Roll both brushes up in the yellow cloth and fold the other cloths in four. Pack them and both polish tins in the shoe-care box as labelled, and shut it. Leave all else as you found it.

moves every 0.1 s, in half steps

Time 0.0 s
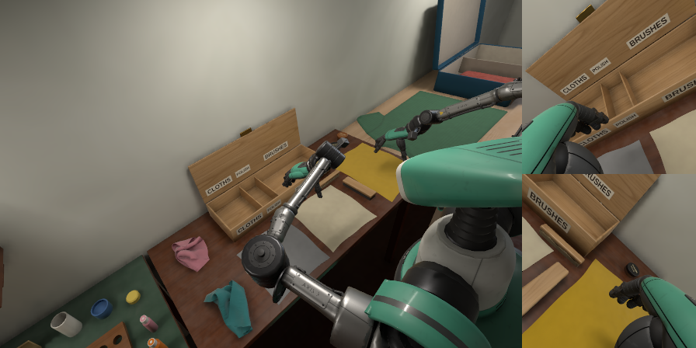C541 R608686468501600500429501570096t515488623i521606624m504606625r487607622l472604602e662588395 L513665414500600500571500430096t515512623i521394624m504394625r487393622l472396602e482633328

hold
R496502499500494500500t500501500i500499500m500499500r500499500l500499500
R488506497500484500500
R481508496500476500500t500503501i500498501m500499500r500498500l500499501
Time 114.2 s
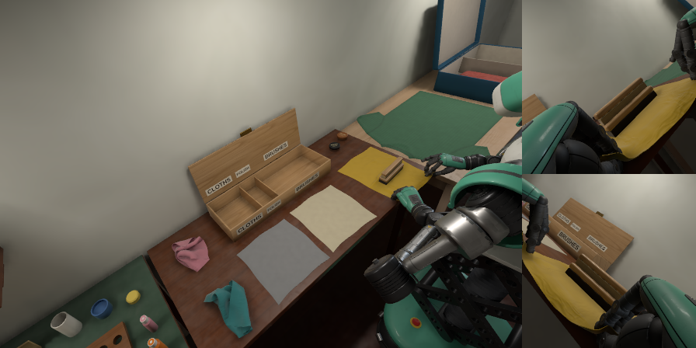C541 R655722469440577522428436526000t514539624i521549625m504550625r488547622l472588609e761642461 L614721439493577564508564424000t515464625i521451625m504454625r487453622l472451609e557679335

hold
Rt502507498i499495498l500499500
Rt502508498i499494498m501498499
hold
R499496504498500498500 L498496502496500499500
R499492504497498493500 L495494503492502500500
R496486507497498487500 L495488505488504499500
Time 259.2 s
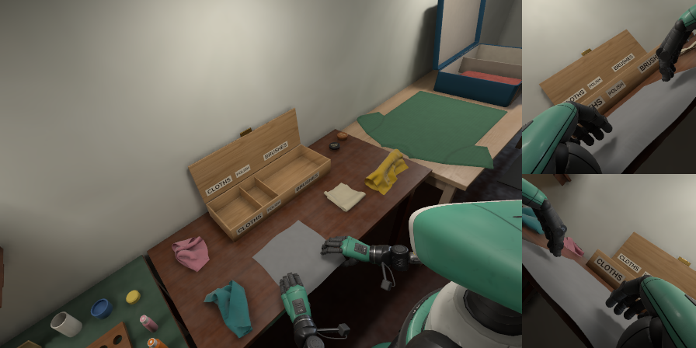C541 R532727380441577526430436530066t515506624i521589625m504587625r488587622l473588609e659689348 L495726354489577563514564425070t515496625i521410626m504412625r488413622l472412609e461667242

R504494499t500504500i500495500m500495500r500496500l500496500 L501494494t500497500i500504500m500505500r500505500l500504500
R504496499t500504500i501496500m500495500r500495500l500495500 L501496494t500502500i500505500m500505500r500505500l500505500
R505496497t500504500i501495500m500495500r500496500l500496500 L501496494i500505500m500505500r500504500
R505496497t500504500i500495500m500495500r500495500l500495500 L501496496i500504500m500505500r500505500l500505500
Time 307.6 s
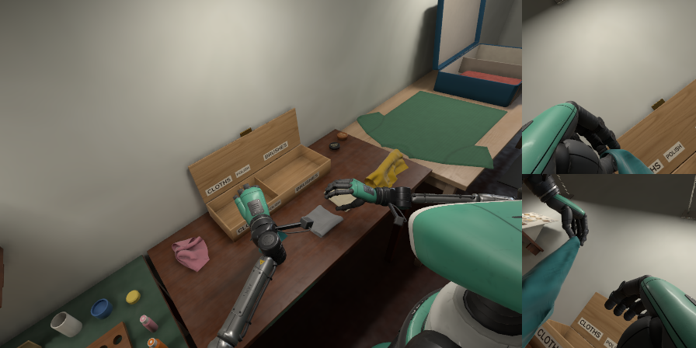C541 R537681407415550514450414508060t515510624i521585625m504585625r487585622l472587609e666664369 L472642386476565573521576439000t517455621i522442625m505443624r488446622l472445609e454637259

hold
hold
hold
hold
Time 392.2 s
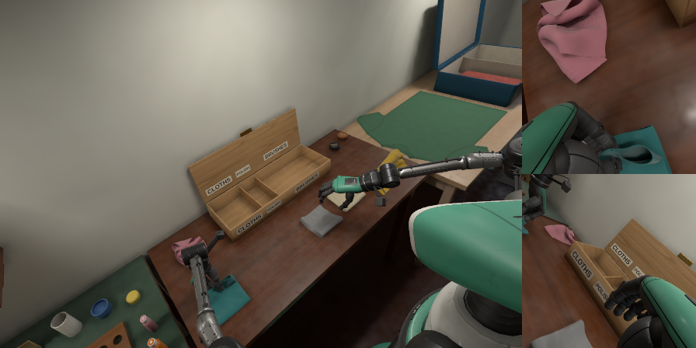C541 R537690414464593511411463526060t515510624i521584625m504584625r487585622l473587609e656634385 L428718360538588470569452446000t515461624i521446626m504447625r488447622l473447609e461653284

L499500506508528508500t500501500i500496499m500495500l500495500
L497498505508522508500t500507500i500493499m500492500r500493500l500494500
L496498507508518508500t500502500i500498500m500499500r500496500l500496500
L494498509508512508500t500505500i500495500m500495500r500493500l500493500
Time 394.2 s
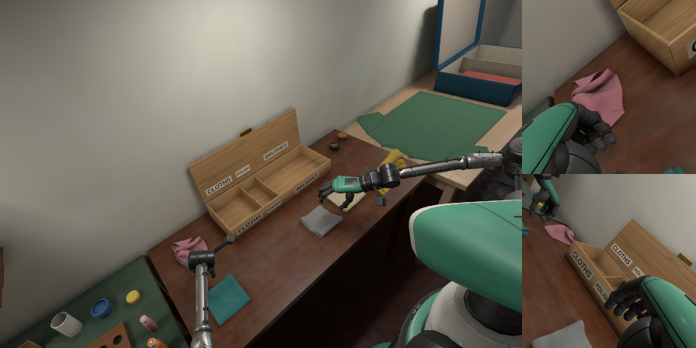C541 R537690414464593511411463526060t515510624i521584625m504584625r487585622l473587609e656634385 L421709370503600496562495422032t515477624i521429625m504429626r488429622l472427609e457652271

L496462489512496511500t500502500i500498500m500498500r500498500l500498500
L492462480514494509500t500507500i500494500m500494500r500494500l500494500
L490462473512492509500t500502500i500498500m500499500r500498500l500498500
L487464468512492509500t500507500i500494500m500494500r500494500l500494500
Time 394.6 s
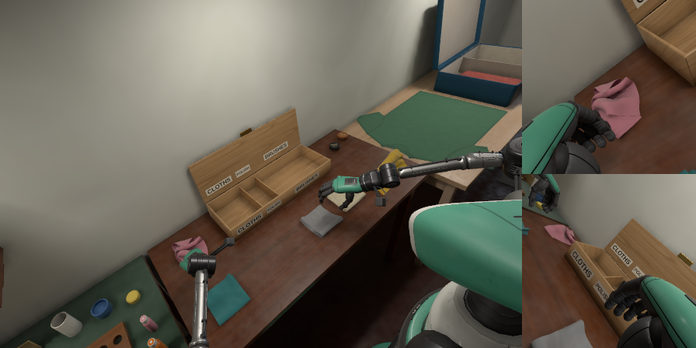C541 R537690414464593511411463526060t515510624i521584625m504584625r487585622l473587609e656634385 L420702367496600505565506424042t514482624i521425625m504424626r488424622l472422609e455650263

L487466466512490511500t501501500i500499500m500499500r500499500l500499500
L486468464510490510500t501507500i500493500m500493500r500493500l501495500
L487470466508490508500t500501500i500498500m500498500r500498500l500499500
L488476473509492506500t500506500i500494500m500494500r500494500l501497500
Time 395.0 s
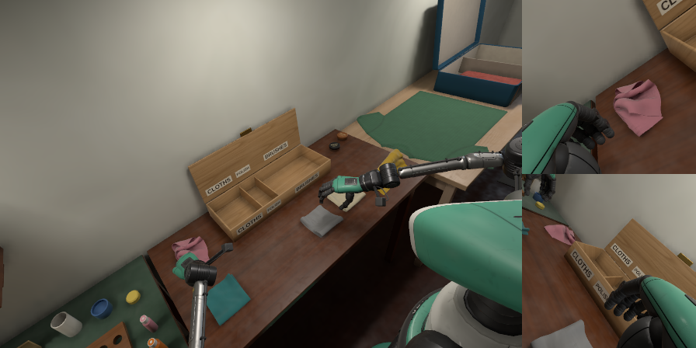C541 R537690414464593511411463526060t515510624i521584625m504584625r487585622l473587609e656634385 L416694360488598513570518431052t515487625i521419625m504419626r488419622l473418609e455648254

L492482480507494506500l500497500
L496490489503496505500
Ll500497500
Ll500498500
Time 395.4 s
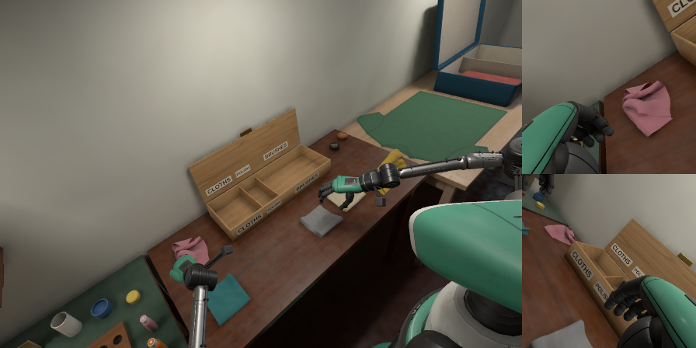C541 R537690414464593511411463526060t515510624i521584625m504584625r487585622l473587609e656634385 L415692358485598515571521433059t515490625i521416625m504416626r487416622l473414609e455648250

L500500500
Ll500501500
L496504509503502503500t500499500l500501500
L492510519505506505500r500502500l500502500
L489518528508508508500t500495500i500503500m500502500l500501500
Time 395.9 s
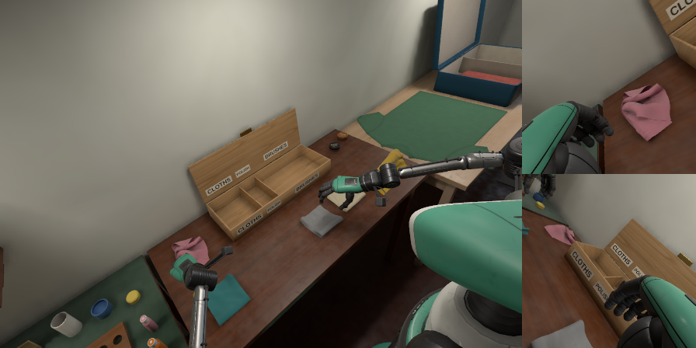C541 R537690414464593511411463526060t515510624i521584625m504584625r487585622l473587609e656634385 L414694360483597517569524431059t515490625i521416625m504416626r488416622l473415609e455649251

L486520534512510511500t500498500i500502500m500503500l500502500
L485522538514512511500t500496500i500502500m500502500r500502500
L482522541514512511500t500490499i500505500m500504499r500503500l500502500
L482524543516512512500t500499500i500501500m500501500e502516525
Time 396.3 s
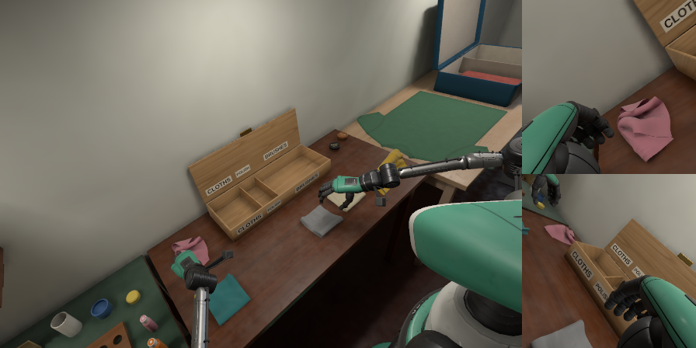C541 R537690414464593511411463526060t515510624i521584625m504584625r487585622l473587609e656634385 L411698369477593527561536429047t515482624i521420625m504420625r488419622l473417609e455652255

L482526543516512512500t500494500i500505500m500503500r500503500l500503500
L482524543516512512500t500503500i500501500l500502500
L482524541514510511500t500501500i500502500m500503500r500502500l500502500
L483526539512508509500t500502500
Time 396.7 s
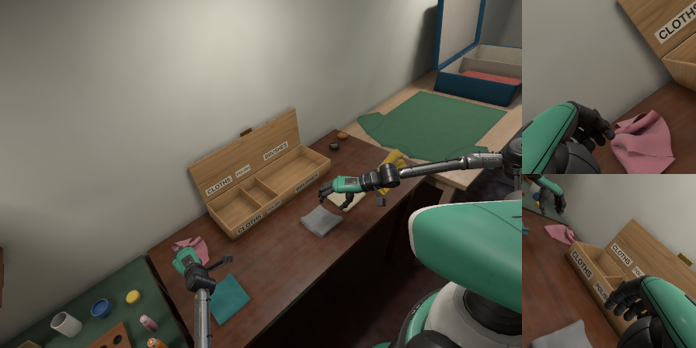C541 R537690414464593511411463526060t515510624i521584625m504584625r487585622l473587609e656634385 L407703378473588538552547428046t515483624i521422625m504422625r488422622l473420609e456657261

L481524537510508509500m500501500r500502500l500502500
L483522531509506506500t500495500i500503500m500501500
L484520527507504504500t500499500i500502500m500501500
L484520523t500496500i500502500m500502500
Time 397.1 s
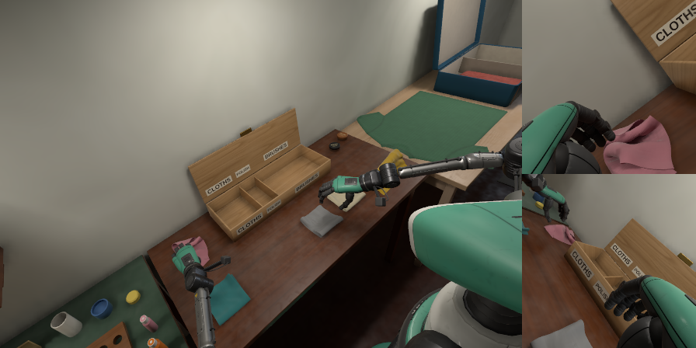C541 R537690414464593511411463526060t515510624i521584625m504584625r487585622l473587609e656634385 L403708385471585544547553429042t515481624i521424625m504423625r488423622l473421609e459661269

L485520519t500501500m500501500r500501500
L486518517
L488518518
L488516516
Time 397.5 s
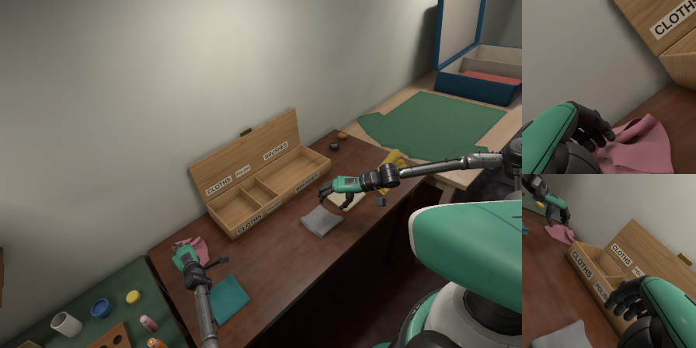C541 R537690414464593511411463526060t515510624i521584625m504584625r487585622l473587609e656634385 L400712388471585544547553429042t515482624i521425625m504424625r488424622l473421609e461663276

L489514514l500501500
L491512510
L494508509
hold
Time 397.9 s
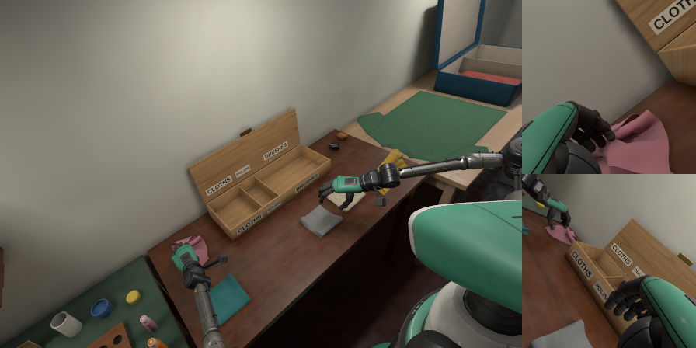C541 R537690414464593511411463526060t515510624i521584625m504584625r487585622l473587609e656634385 L398714390471585545547553430042t515482624i521425625m504424625r488424622l472422609e463663281

L500500502
hold
hold
L498500502502500502500
L497500505503502503500
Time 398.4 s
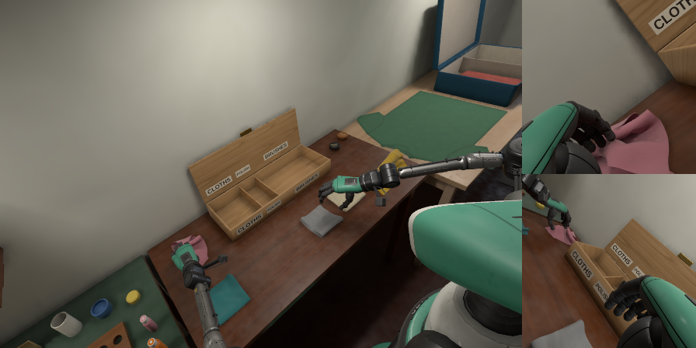C541 R537690414464593511411463526060t515510624i521584625m504584625r487585622l473587609e656634385 L398714391471584545547554430042t515482624i521425625m504424625r488424622l472422609e463663282

L498500510507504504500
L497498512509506506500
L500500510507506506500
L500498508507506504500
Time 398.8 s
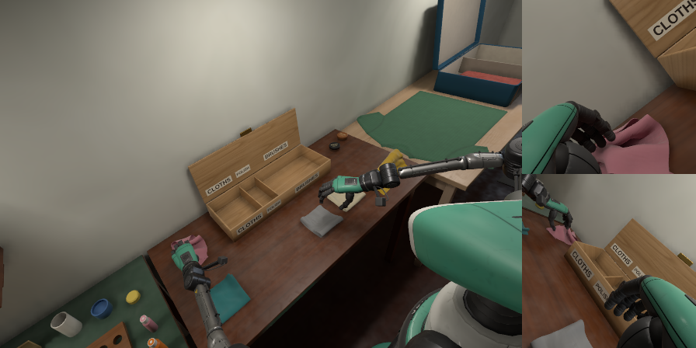C541 R537690414464593511411463526060t515510624i521584625m504584625r487585622l473587609e656634385 L397714393469581550542558431042t515482624i521425625m504424625r488424622l472422609e465666284

L505498507
L507502506504504501500t500499500r500502500l500502500
L509502504503504503500m500501500r500501500l500501500
L511504505503506503500r500502500l500501500
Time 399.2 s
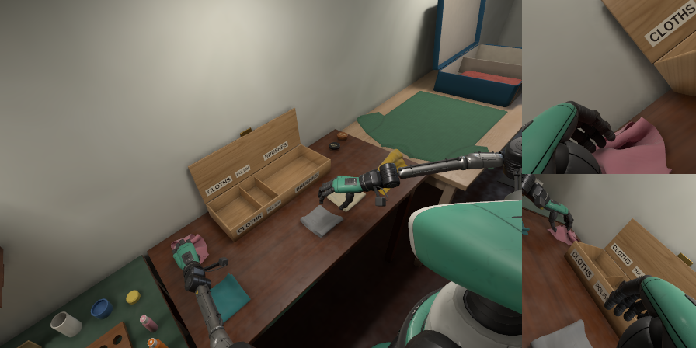C541 R537690414464593511411463526060t515510624i521584625m504584625r487585622l473587609e656634385 L398714394470579553540561431042t515482624i521425625m504424625r488425622l472423609e466667285

L515504506t500495500i500503500m500502500r500505500l500505500
L515504506502504500500t500499500i500502500r500501500l500501500
L517504506502504500500t500496500i500502500r500505500l500505500
L516504504502504500500t500501500r500498500l500498500
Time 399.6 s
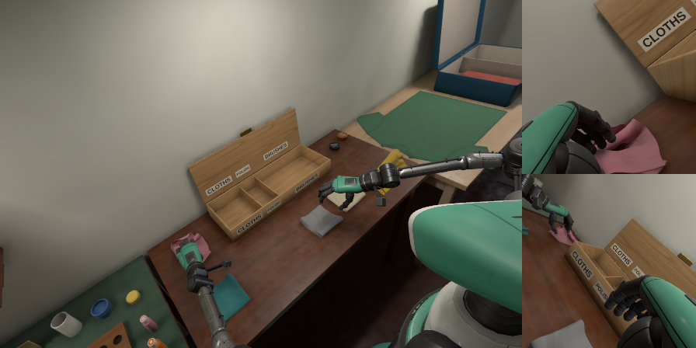C541 R537690414464593511411463526060t515510624i521584625m504584625r487585622l473587609e656634385 L401715395471578555537562431037t515479624i521427625m504426625r488428622l472426609e467669285

L514504503500504500500
L508502502
L504500501500502500500i500499500
Lt500503500
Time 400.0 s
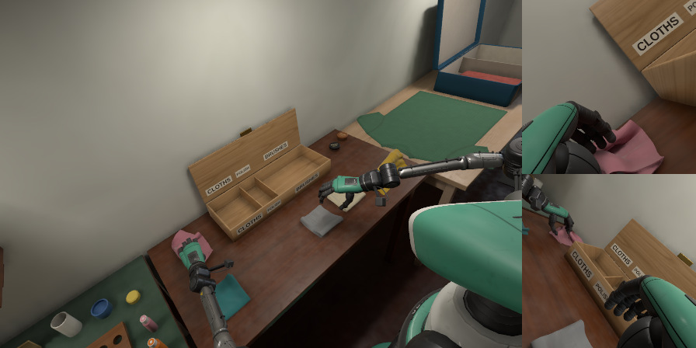C541 R537690414464593511411463526060t515510624i521584625m504584625r487585622l473587609e656634385 L404716396472578556535563430036t515478624i521427625m504426625r488426622l472424609e467669284

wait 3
Lt501503501
Lt501504501
Lt501500500i500501500m500501500r500503500l500503500
L500502502t500495499i500504499m500502499r500506500l500506500
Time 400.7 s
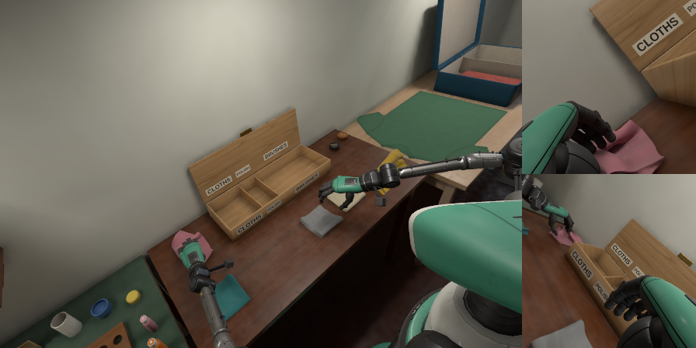C541 R537690414464593511411463526060t515510624i521584625m504584625r487585622l473587609e656634385 L404716396472578556535563430036t515478624i521427625m504427625r488428622l472426609e467669284

Lt500498500i500504500m500504500r500503500l500503500
L499500504t500496500i500502500m500501500r500503500l500503500
L499498504t501489498i500505500m500503500r500502500l500502500
Lt501482495i500509498m500505499r500504500l500504500
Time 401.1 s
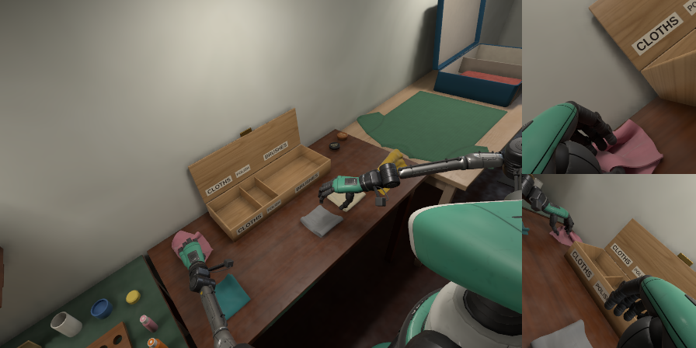C541 R537690414464593511411463526060t515510624i521584625m504584625r487585622l473587609e656634385 L403716397472578556535563430024t516470623i521432625m504430625r488432622l472430609e467669285

Lt501487497i500507499
Lt500495499r500504500l500504500
L498498500t500502501m500502500r500504500l500504500
hold
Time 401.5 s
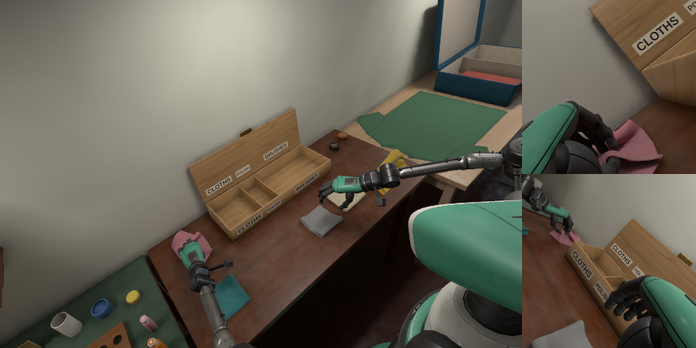C541 R537690414464593511411463526060t515510624i521584625m504584625r487585622l473587609e656634385 L403716397472578556535563430010t516462621i521438624m504435624r488437622l472435609e468669286

Lt500496499i500504499m500503499r500503500l501503500
L500500498t500493498i500505499m500503499
Lt501489497i500507498m500504499
L501502494m500504500r500502500l500501500
